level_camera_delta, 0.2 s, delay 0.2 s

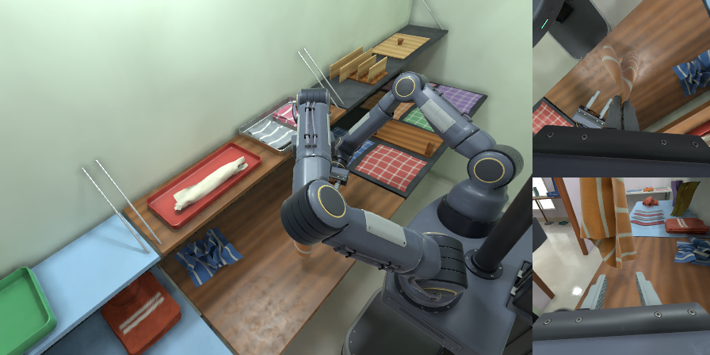R 134 819 742, -45 34 -83, -88 0 48, 44. L 78 591 638, 0 100 0, -100 0 -3, 2. Base. Camera 1013, -7 69 73, 100 10 0

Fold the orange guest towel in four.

R500500500 L500500500500500500498 B500500500
